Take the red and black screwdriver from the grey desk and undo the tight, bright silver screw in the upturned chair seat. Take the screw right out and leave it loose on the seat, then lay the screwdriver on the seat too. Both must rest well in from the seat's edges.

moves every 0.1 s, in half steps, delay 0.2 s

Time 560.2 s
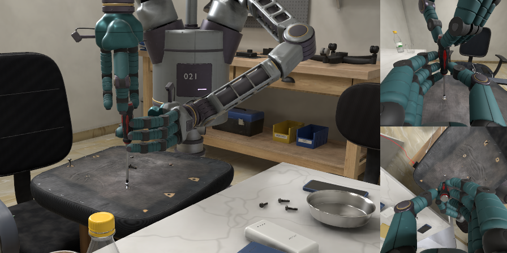C514 R453558556501600500483501599036t500467732i537530735m500531735r463531734e458414653 L459581559439501420420500561018t500526732i537473735m500479735r463486734e598523668

Rt500504500i500496500m500497500r500497500
Rt500506500i500494500m500495500r500495500
Rt500506500m500495500
Rt500506500i500494500m500495500r500495500
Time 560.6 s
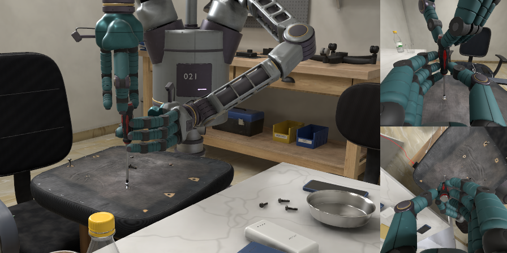C514 R453558556500600500482500598032t500469732i537528735m500529735r463529734e458414653 L459581559440501420420500560018t500526732i537473735m500479735r463486734e598523668

Rt500506500i500494500m500495500r500495500
Rt500506500i500494500m500500499
Rt500506500i500494500m500501500r500495500
Rt500500499i500494499r500495500
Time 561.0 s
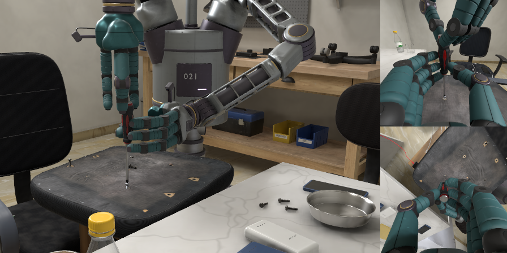C514 R453558556500600500481500598022t500476733i537520735m500527735r463522734e458414653 L459581558439501420420500561018t500526732i537473735m500479735r463486734e598523668

Ri500494500r500495500
Ri500495500r500501500
Ri500495500 Lt500496499r500502500
Ri500499500m500499500r500499500
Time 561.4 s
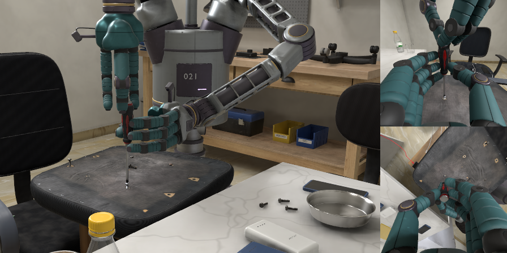C514 R453558556500600500481500598024t500475732i537514735m500527735r463520735e458414653 L459581558440501420420500560018t500526732i537473735m500479735r463486734e598523668

Rt500504499i500499499m500497499r500496499
Rt500506498i500499499m500496499r500495499
R500498503
R500500503t500507497i500498499m500496498r500495498
R501502501500494500500t500507497m500495498e510518491
R504504499500464500500t500508497i500498499m500494498r500494498e506520489
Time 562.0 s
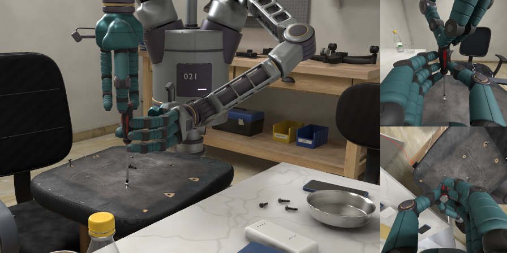C514 R453558556501600500481500598021t500477731i537511733m500526734r463519734e458414653 L459581559439501420420500561019t500526732i537473735m500479735r463486735e598523668

R506502495499432501500t500509497i500498499 Le498508504
R506502495499414501500t500509497i500497499m500493498r500494498
R509502495499402501500
R510502494500394500500
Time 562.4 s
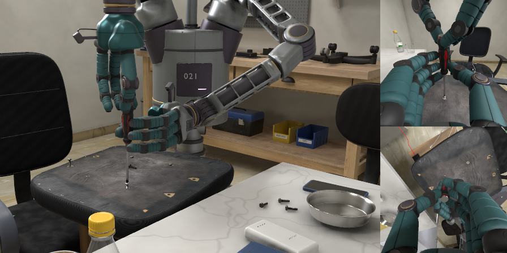C514 R454559555500600500442500582019t500479730i537509733m500526734r463518734e456415652 L459581558440501420420500560018t500526732i537475734m500480735r463486735e598524668

R513502496500390500500
R513502499497390500500
R514502504499390499500
R514502506499390499500 L501494504
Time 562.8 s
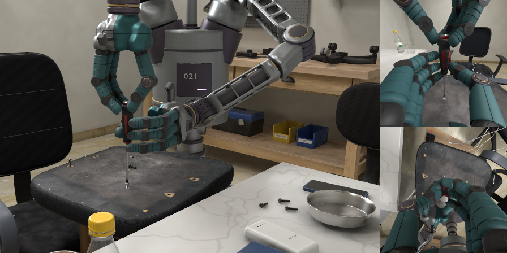C514 R456559553499600500401499514019t500479730i537507732m500526734r463518734e450417652 L459581558440501420420500560018t500527732i537475734m500480735r463486735e598524668

R511502506499390499500
R511502512499390499500e456514496
R508502515499390499500
R506502516500390497500
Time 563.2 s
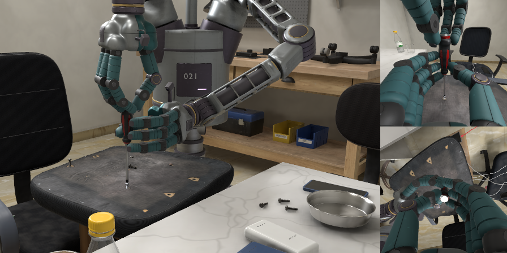C514 R459559555499600500430499428019t500479730i537507732m500526734r463518734e443417652 L459581559440501420420500560019t500527733i537475734m500480735r463486735e598524668

R503502516501390499500
R502502517501392499500
R499502517501392499500
R498502515500394497500
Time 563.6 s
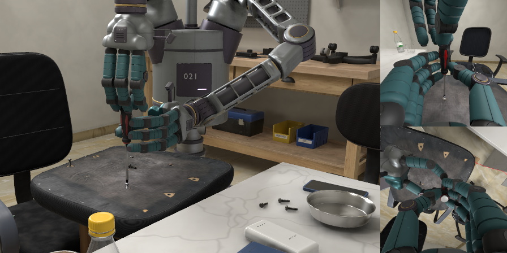C514 R459559557499600500496500400019t500479730i537507732m500526734r463518734e435417653 L459581559440501420420500560019t500527733i537475734m500480735r463486735e598524668

R494502514500396497500
R492502512501396499500
R492502509501396499500
R491502508500398500500e461534492
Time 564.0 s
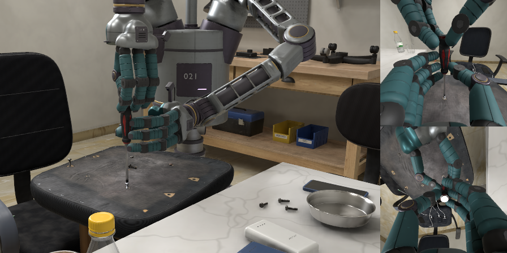C514 R458558560500600500568500427019t500479730i537507732m500526734r463518734e427418654 L459581559440501420420500560018t500526732i537475734m500480735r463486735e598524668

R490502506500398500500 L499496501
R491502505501398499500
R490502501501400499500
R490502498500402500500
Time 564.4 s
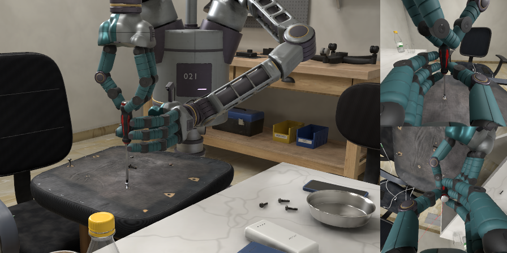C514 R456558560500600500600500495018t500479730i537507732m500526734r463518734e418422655 L459581559440501420420500560018t500526732i537475734m500480735r463486735e598524668

R493502498500402500500
R495502497500402500500
R495502494500404500500
R496502493500404500500e482544489
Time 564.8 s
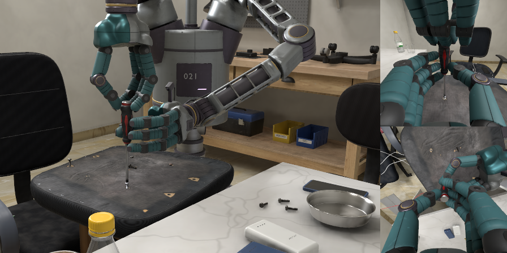C514 R453558559500600500577500564018t500479730i537507732m500526734r463518734e413427654 L459581558440501420420500560019t500527733i537474734m500480735r463486735e598524668

R499502490500404500500
R502502490500404500500e487550488
R502502493499426499500e488542489
R501502499497464500500
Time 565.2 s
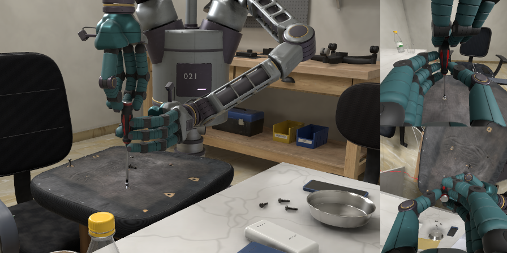C514 R452558557500600501515499599018t500479730i537507732m500526734r463518734e409434653 L459581558440501420420500560019t500527733i537474734m500480735r463486735e598524668

R501502501
hold
hold
R503500503500504500500t500504499m500496499r500497499
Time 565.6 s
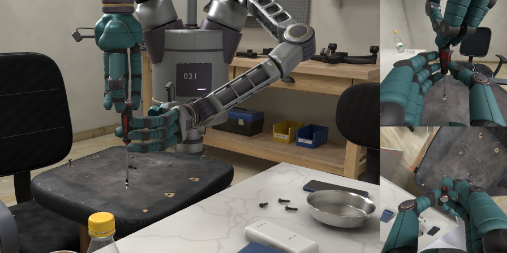C514 R452558556500600500499500600018t500479730i537507732m500526734r463518734e408435653 L459581558440501420420500560018t500526732i537474734m500480735r463486735e598524668

R501500504500514500500t500501500m500499500r500499500
R501498510500546500500t500499500i500501500m500501500r500501500
R503494516500578500500t500498500i500502500m500502500r500501500
R505494517501592501500t500498500i500503500m500503500r500502500e516486499
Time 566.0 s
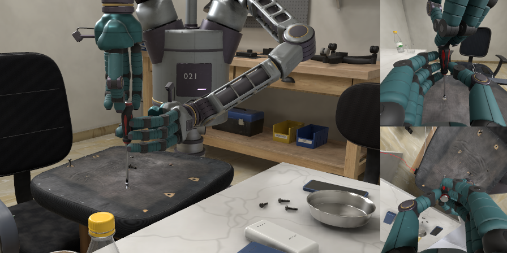C514 R452558557501600500515500599020t500478731i537507732m500526735r463520734e408434654 L459581558440501420420500560018t500526732i537474734m500480735r463486735e598524668

R506496516501594501500t500498499i500504500r500502499
R506496513500596500500t500491500i500515501m500508500r500510500
R509494510500596500500t500488500i500520502m500507500r500511500
R512494511501596499500t500491501m500504500r500508501
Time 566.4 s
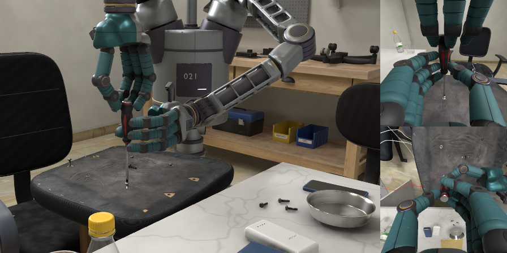C514 R453558560500600499582500557032t500472731i537517733m500532735r463526734e411428655 L459581559439501420420500561018t500526732i537474734m500480735r463485735e598523668

R514494506503598500500t500497501i500510502m500499500
R512494505503598500500i500504501m500496500e532496490
R514496504500598500500e529498490
R513496502500596500500i500501500e535496491
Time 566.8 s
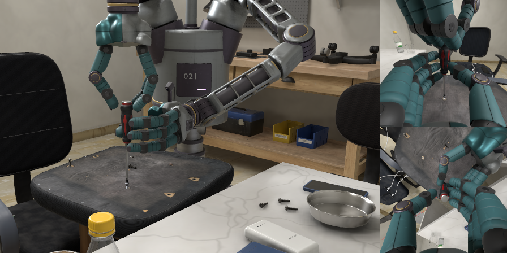C514 R456558561500600500599500485038t500466732i537530735m500533735r463531735e416423655 L459581559439501420420500561018t500526732i537474734m500480735r463485735e598523668

R513494499501596499500e539498489
R513494496501600499500e540498488
R512496495500602500500e541502485
R510496494500600500500
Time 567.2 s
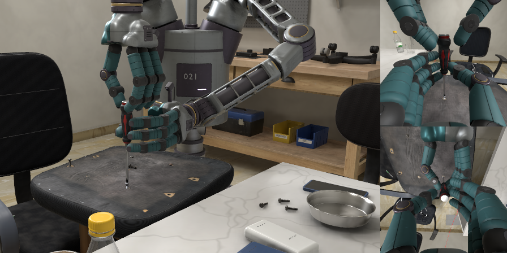C514 R458558560501600500568499427037t500466732i537531735m500531735r463531735e423419654 L459581559439501420420500561018t500526732i537474734m500480735r463485735e598523668

R508496491500600500500
R503494489500604500500
R502496490500606500500
R499496490500606500500
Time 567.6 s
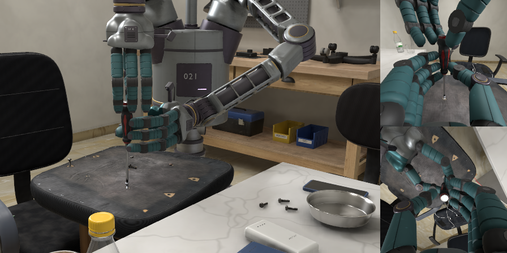C514 R459558557500600500495500400037t500466732i537531735m500531735r463531735e432418653 L459581559439501420420500561018t500526732i537474734m500480735r463485735e598523668

R498496491500606500500
R495496491500606500500e532510490
R493496493499606501500e529508493
R490496495499606501500
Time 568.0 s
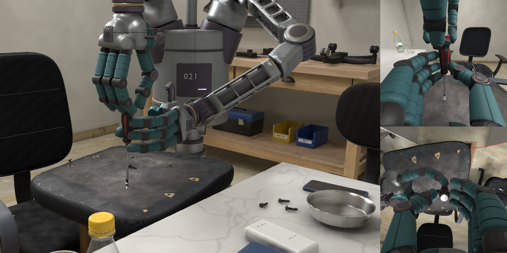C514 R459558555501600501423501436037t500466732i537531735m500531735r463531735e440417652 L459581559439501420420500561018t500526732i537474734m500480735r463485735e598523668

R489496497499606501500
R487494498499606501500
R489496502499606501500
R490496506500604500500
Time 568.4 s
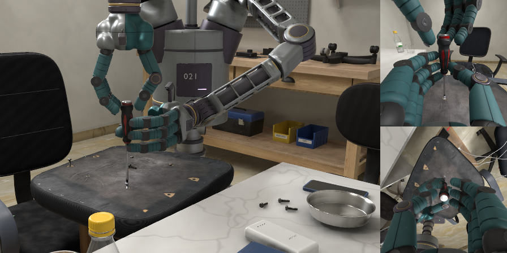C514 R456558554500600501401500513037t500466732i537531735m500531735r463531735e446417652 L459581559439501420420500561018t500526732i537474734m500480735r463485735e598523668

R490498509500604500500
R490496509499606501500
R492496512500606503500
R495496512500592503500e533504498
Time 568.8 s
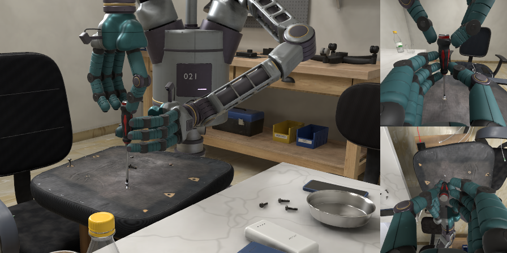C514 R454558555501600500442501581037t500466732i537531735m500531735r463531735e453415653 L459581559439501420420500561018t500526732i537474734m500480735r463485735e598523668

R497496508500552503500
hold
R500496503501498501500
hold
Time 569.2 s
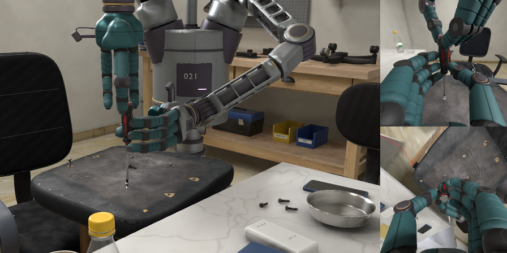C514 R452558556500600499483501599037t500466732i537531735m500531735r463531735e457413654 L459581559439501420420500561018t500526732i537474734m500480735r463485735e598523668

Lt500495498m500502499r500503498
Rt500504500i500496500m500496500r500496500
Rt500505500i500495500m500495500r500495500
Rt500505500i500495500m500495500r500494500
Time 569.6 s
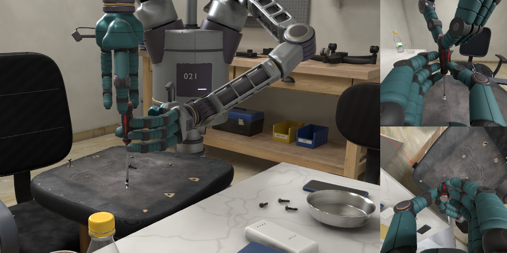C514 R453558556500600500482500598035t500467732i537530735m500531735r463531735e457414653 L459581559439501420420500561018t500526732i537474734m500479735r463485734e598523668

Rt500505500i500495500m500495500r500494500
Rt500505500i500495500m500495500r500494500
Rt500505500i500495500m500495500r500494500
Rt500505500i500495500m500500499r500494500
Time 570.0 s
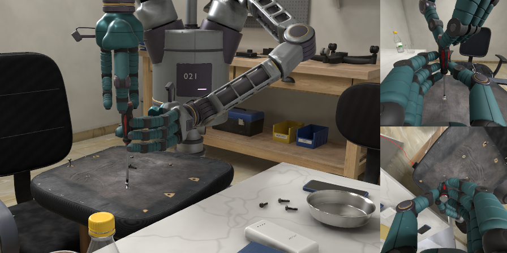C514 R453558556500600500482500598023t500473732i537523735m500524735r463522735e457414653 L459581558439501420420500561018t500526732i537474734m500479735r463485734e598523668

Rt500499500i500495500m500501500r500494500
Rt500499500i500495500r500494500
Ri500495500r500499500
Ri500495500r500500499
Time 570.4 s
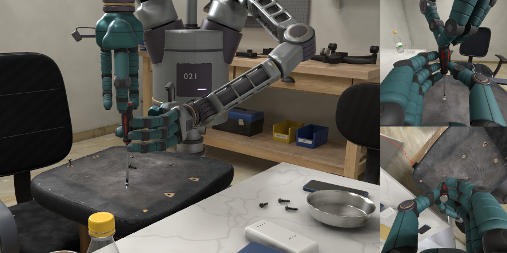C514 R453558556500600500482500598024t500474732i537518735m500526735r463518735e457414653 L459581558440501420420500560018t500526732i537474734m500479735r463485734e598523668

Ri500494500
Ri500494499
Rt500503499i500499499m500498499r500498499
Rt500507498i500499499m500496499r500495499
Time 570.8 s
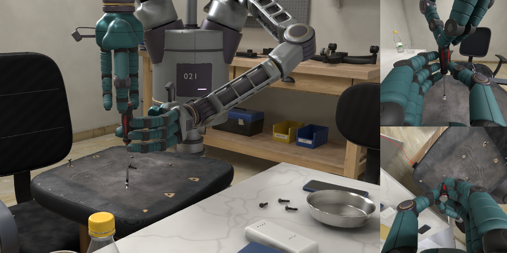C514 R453558556500600500482500598024t500473732i537511735m500526735r463519735e457414653 L459581558439501420420500561018t500526732i537474734m500479735r463485734e598523668

Rt500512496i500498499m500493498r500493498
Rt500513495i500496498r500492497
R500500503m500492497r500491497
R501502501500490500500i500497499e516518491
R504502499500460500500e510520491
R507504496499430501500m500492498
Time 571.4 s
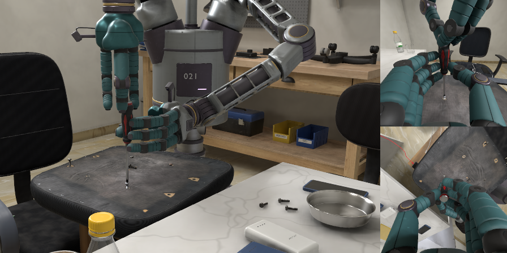C514 R453558556500600500481500598019t500477731i537508732m500524734r463518735e458414653 L459581559439501420420500561018t500526732i537474734m500479735r463485734e598523668

R507504493499412501500
R509502495500400500500
R512504495500394500500
R511502498497390500500
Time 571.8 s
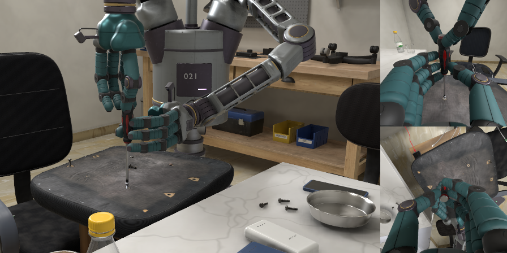C514 R454558555500600500433500574018t500477731i537506732m500524735r463517735e454416652 L459581558440501420420500560019t500527732i537474734m500480735r463486734e598524668

R514502501499390499500
R514502504499390499500 L500494503
R512502505499390499500
R514502509499390499500
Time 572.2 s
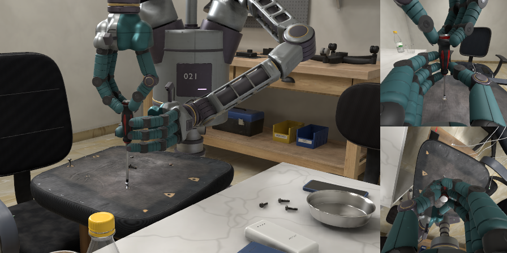C514 R457558554500600501400500501018t500477731i537506732m500524734r463517734e448417652 L459581558440501420420500560018t500527732i537475734m500480735r463486734e598523668

R511502512499390499500e458516495
R508502512499390499500
R505502514500392497500
R503502516500392497500
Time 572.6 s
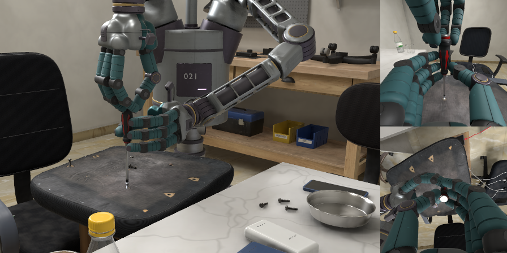C514 R459558555499600500432499427018t500477731i537506732m500524735r463517734e440417652 L459581559440501420420500560019t500527732i537475734m500480735r463486734e598523668

R501504516500390500500 Li500502499m500501500r500501500
R499504517500392500500
R498502515501394499500
R494502514501394499500
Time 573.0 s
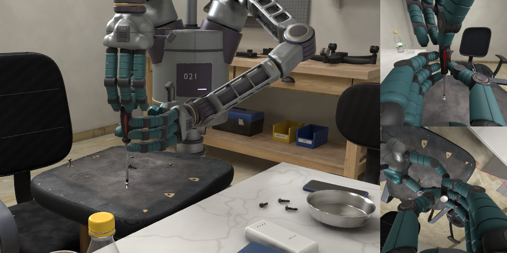C514 R459558557499600499508499400018t500477731i537506732m500524735r463517734e433417653 L459581559440501420420500560019t500527732i537475734m500480735r463486734e598523668

R491502511501396499500
R491502511501396499500e458532495
R492504509501398499500e459534493
R491504505500400500500e465534494
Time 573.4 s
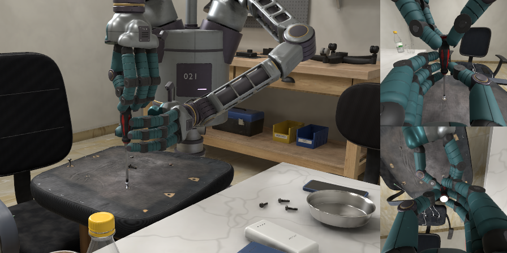C514 R457558559499600499577500436018t500477731i537506732m500524735r463517735e424419654 L459581559440501420420500560019t500526732i537475733m500480735r463486734e598523668

R490502504500400500500
R491502502501400499500
R493502501501400499500
R493504498500402500500
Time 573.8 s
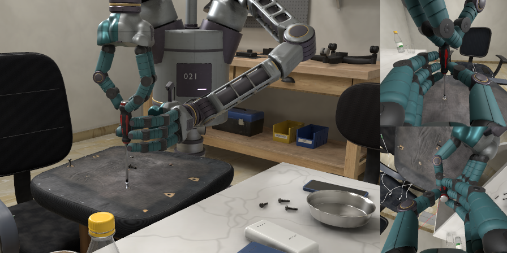C514 R455558560500600499599500516018t500477731i537506732m500524735r463517735e416423655 L459581559440501420420500560018t500526732i537474734m500480735r463486734e598523668

R496504496500404500500
R499502496500404500500
R499504493500404500500
R500504492500404500500
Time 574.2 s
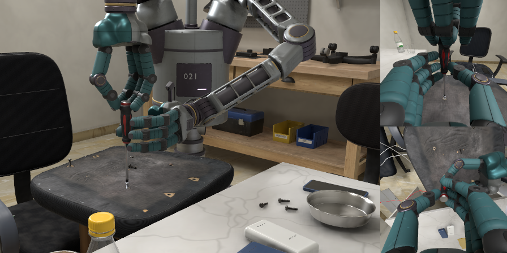C514 R453558559500600500570500572018t500477731i537506732m500523735r463517735e412428654 L459581559440501420420500560018t500526732i537474734m500479735r463486734e598523668

R503504495500404500500e485550486
R503504495499428501500
R501504499499468501500t500510497m500492497
hold
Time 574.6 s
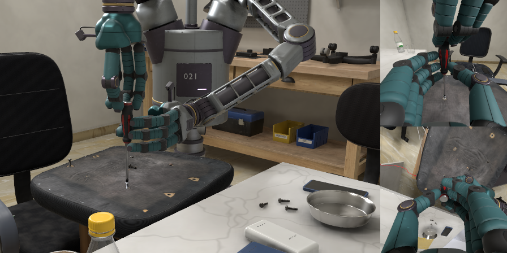C514 R453558556500600500506500600018t500477731i537506732m500524735r463517735e408435653 L459581558440501420420500560018t500526732i537474734m500479735r463486734e598523668

R504502504
Rt500509497
R504502504500502500500t500504499m500496499r500497499
R505500503500506500500t500500499m500501500r500501500
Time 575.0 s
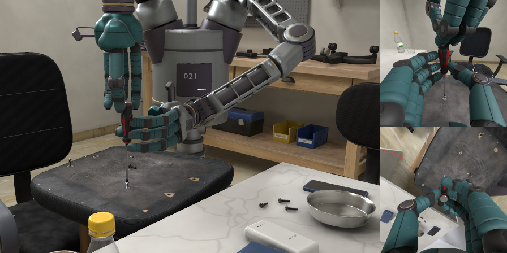C514 R452558556500600500500500600018t500477731i537506732m500523734r463517734e408435653 L459581559440500420420500560019t500526732i537474734m500479735r463485734e598523668

R503500506500530500500t500499500i500501500e506510495
R504498510500564500500t500498500i500502500m500502500r500502500
R502496514500588500500t500498500i500503500m500502500r500502500
R506494513500596500500t500497500i500504500m500503500r500502500
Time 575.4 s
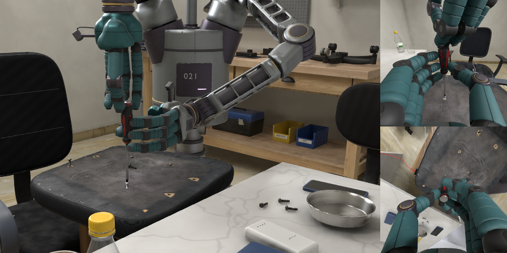C514 R452558557501600500517500599021t500475731i537507732m500525735r463519735e408433654 L459581558440501420420500560019t500526732i537473734m500479735r463485734e598523668

R508494512501596501500t500490500i500516501m500509499r500512499
R509494510501594501500t500488500i500521502m500511499e523490496
R512494511500592500500t500492500m500507500r500509500
R511494509501594499500t500499500i500510501m500500501
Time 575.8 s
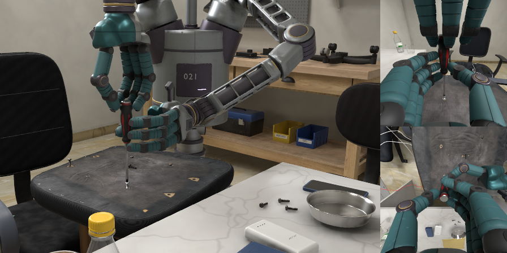C514 R453558559500600500578500563033t500469731i537516733m500531734r463526734e412427655 L459581559439501420420500561018t500525732i537473734m500479735r463485734e598523668

R512494508501596499500i500504501m500496501
R514496504500596500500
R514496504501596501500m500497500
R514494501503598500500
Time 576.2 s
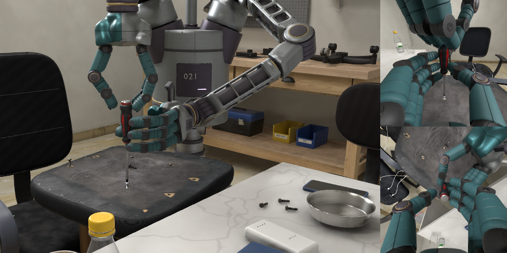C514 R455558560501600499600499494040t500465731i537530734m500533735r463532735e417422655 L459581559440501420420500560018t500525732i537473734m500479735r463485734e598523668

R513494496501598499500e533502489
R512496495500600500500e533504489
R509496495500602500500
R509496492500600500500
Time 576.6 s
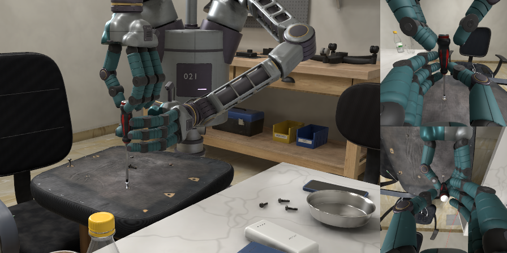C514 R458558559500600500568500427037t500466731i537531735m500531735r463532735e425420654 L459581559440501420420500560018t500525732i537473734m500479735r463485734e598523668

R506494489500602500500
R505496490500604500500
R502496490500606500500
R499496490500606500500
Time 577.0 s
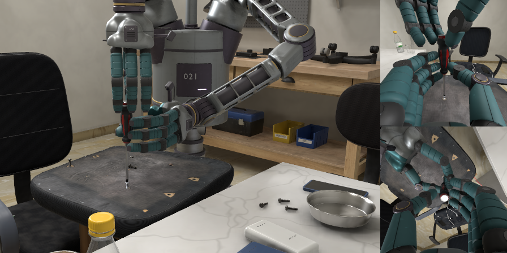C514 R459558556500600500485500401037t500466731i537531735m500531735r463532735e433418653 L459581559440501420420500560018t500525732i537473734m500479735r463485734e598523668

R495496491499606501500e530508492
R493496493499606501500
R491496492497606500500
R490496495499606499500
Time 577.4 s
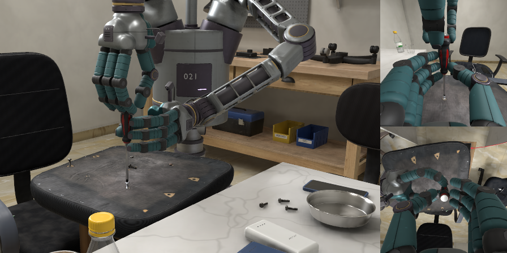C514 R459558554500600501423501436037t500466731i537531735m500531735r463532735e440418652 L459581559440501420420500560018t500525732i537473734m500479735r463485734e598523668

R489496499500606500500 Li500504499m500503499r500503499
R489496502499606501500
R487496504499606501500
R488496508499604501500
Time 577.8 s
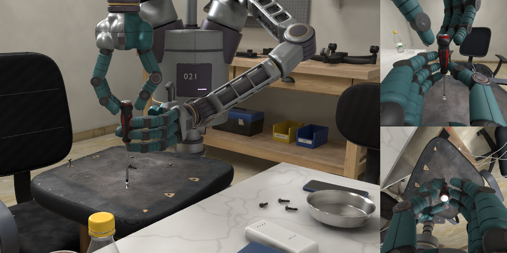C514 R456558553501600501401501513037t500466731i537531735m500531735r463532735e447417652 L459581559440501420420500560018t500525732i537474734m500479735r463485734e598523668

R490496509501604501500
R491496511501606501500e533504498
R494496511500606503500e533504498
R495496510500574503500e527504500
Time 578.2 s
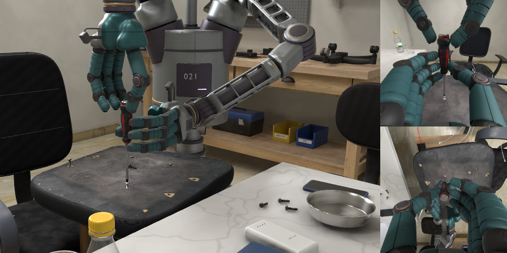C514 R453558554501600500442500581037t500466731i537531735m500531735r463532735e453415652 L459581559440501420420500560018t500525732i537474734m500479735r463485734e598523668

R498496507500528503500e517510495
hold
hold
R501498501500498500500i500498500m500498500r500499500
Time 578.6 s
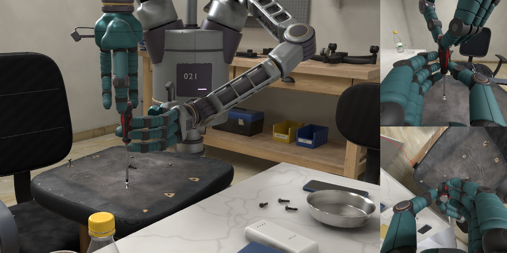C514 R452558555500600500483500599037t500466731i537531735m500531735r463532735e457414653 L459581559440501420420500560018t500525732i537474734m500479735r463485734e598523668

Rt500504501i500495500m500494500r500495500
R500496503i500495500
Rt500504500i500495500m500494500r500495500
Rt500505500i500495500m500500499r500495500
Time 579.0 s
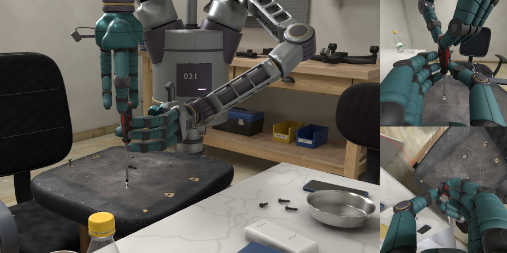C514 R452558555500600500482500598033t500467732i537528735m500528735r463529735e457414653 L459581559440501420420500560018t500525732i537474734m500479735r463485734e598523668

Rt500506500i500495500r500495500
Ri500495500r500495500
Rt500505500i500494500r500495500
Rt500505500i500494500r500495500
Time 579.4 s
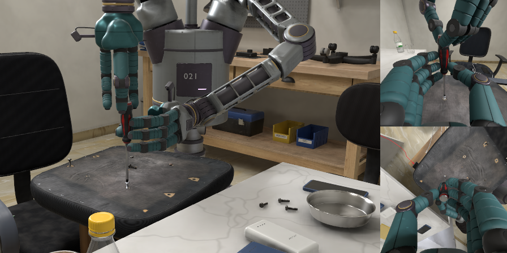C514 R452558555500600500482500598026t500473732i537522735m500527734r463523735e457414653 L459581558440501420420500560018t500525732i537473734m500479735r463485734e598523668

Rt500502500i500494500r500495500
Rt500500499i500494500r500494500
Ri500494499m500500501r500494499
Ri500494499r500493499
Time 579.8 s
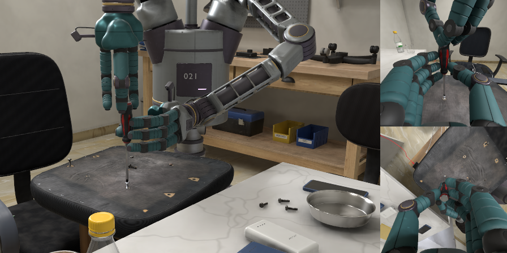C514 R452558555500600500482500598024t500476732i537515735m500528734r463519735e457414653 L459581559440501420420500560018t500525732i537474734m500479735r463485734e598523668

Rt500501500i500496500r500493499
Rt500501500m500500499
Ri500501500m500498499r500498499
Rt500506498i500499499m500496499r500496498
